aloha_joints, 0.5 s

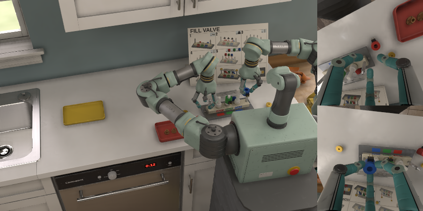R joints 103 24 -89 106 -115 114 156, 448 -65 136, -1 0 -100, 35 93 0, 26, tips 0 -21 147, 18 10 147, -19 11 147. L joints 85 35 -70 119 -136 136 136, 418 141 106, 0 -1 -100, -21 98 -1, 40, tips 0 28 147, 25 -14 146, -25 -14 147. Torso joints 369. Base. Camera -814 535 1312, 72 -10 -69, -16 -99 -2
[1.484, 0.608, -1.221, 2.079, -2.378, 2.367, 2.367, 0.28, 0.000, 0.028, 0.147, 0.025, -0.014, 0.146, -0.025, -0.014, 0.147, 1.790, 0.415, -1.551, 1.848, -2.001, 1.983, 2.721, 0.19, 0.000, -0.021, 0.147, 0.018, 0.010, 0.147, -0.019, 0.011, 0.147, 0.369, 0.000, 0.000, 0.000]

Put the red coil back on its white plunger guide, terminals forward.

[1.322, 0.685, -1.195, 2.158, -2.488, 2.351, 2.656, 0.28, 0.000, 0.028, 0.147, 0.025, -0.014, 0.146, -0.024, -0.014, 0.147, 1.776, 0.333, -1.564, 1.740, -2.015, 1.966, 2.702, 0.08, 0.000, -0.013, 0.143, 0.006, 0.004, 0.141, -0.008, 0.005, 0.142, 0.371, 0.000, 0.000, 0.000]
